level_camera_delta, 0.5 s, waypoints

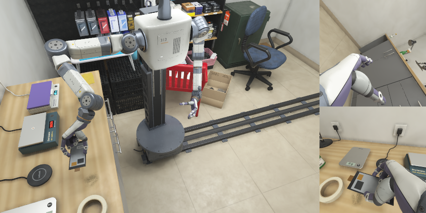R -347 723 436, 17 80 -58, -97 3 -25, 32, tips 16 15 123, 15 78 121, 7 45 63, -10 43 56, -22 42 51. L 184 1060 1000, -86 -11 -51, -49 -14 86, 96, tips 15 12 123, 21 -106 124, 4 -106 125, -13 -107 122, -28 -104 102. Base. Camera 1756, 0 72 70, 100 0 0

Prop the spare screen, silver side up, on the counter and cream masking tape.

R500500500500500500485t501508499i501492499m500500500r500500500l500500500 L500500500 B500500527
